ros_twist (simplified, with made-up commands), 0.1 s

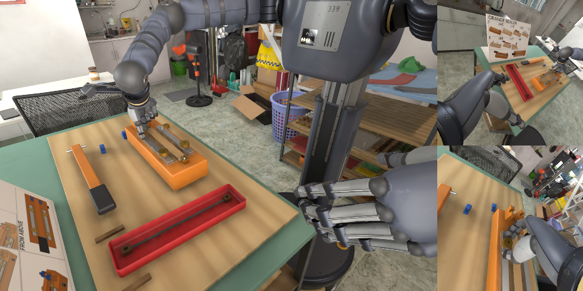R 562 -273 97, 0 -1 -100, -41 -91 1, 32, tips 15 23 125, 24 70 126, 7 70 125, -10 40 66, -21 39 60. L 517 298 255, -36 -74 -57, -93 31 18, 96, tips 15 12 123, 21 -106 124, 4 -106 125, -13 -107 122, -28 -104 102. Base. Camera 766 371 441, -51 -67 -54, -78 63 -3

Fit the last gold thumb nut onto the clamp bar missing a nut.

right_twist: {linear: {x: -0.037, y: -0.036, z: 0.139}, angular: {x: -0.03, y: 0.05, z: 0.66}}
right_gripper: {position: 0.031}
right_thumb: {thumb_x: 0.000, thumb_y: 0.000, thumb_z: 0.000}
right_index: {index_x: 0.000, index_y: 0.000, index_z: 0.000}
right_middle: {middle_x: 0.000, middle_y: 0.000, middle_z: 0.000}
right_ring: {ring_x: 0.000, ring_y: 0.000, ring_z: 0.000}
right_little: {little_x: 0.000, little_y: 0.000, little_z: 0.000}
left_twist: {linear: {x: 0.000, y: 0.000, z: 0.000}, angular: {x: 0.00, y: 0.00, z: 0.00}}
left_gripper: {position: 0.096}
left_thumb: {thumb_x: 0.000, thumb_y: 0.000, thumb_z: 0.000}
left_index: {index_x: 0.000, index_y: 0.000, index_z: 0.000}
left_middle: {middle_x: 0.000, middle_y: 0.000, middle_z: 0.000}
left_ring: {ring_x: 0.000, ring_y: 0.000, ring_z: 0.000}
left_little: {little_x: 0.000, little_y: 0.000, little_z: 0.000}
cmd_vel: {linear: {x: 0.000, y: 0.000}, angular: {z: 0.00}}
